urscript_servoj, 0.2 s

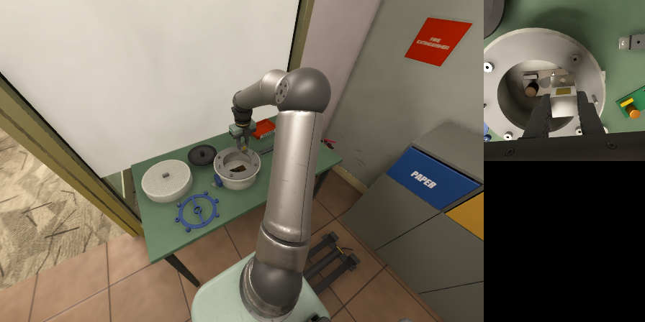R joints 45 34 30 95 -20 56 -7, 539 -208 166, 0 0 -100, -1 -100 0, 29. Torso joints 512. Base. Camera 1 110 723, 59 -34 -73, -50 -86 0
servoj([0.7776, 0.5924, 0.5291, 1.6608, -0.3473, 0.9806, -0.1225])
rq_move(187)
set_torso([0.512])
set_base([0.000, 0.000, 0.0000])

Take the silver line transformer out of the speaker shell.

servoj([0.7533, 0.6963, 0.5052, 1.4587, -0.3621, 1.0762, -0.1697])
rq_move(255)
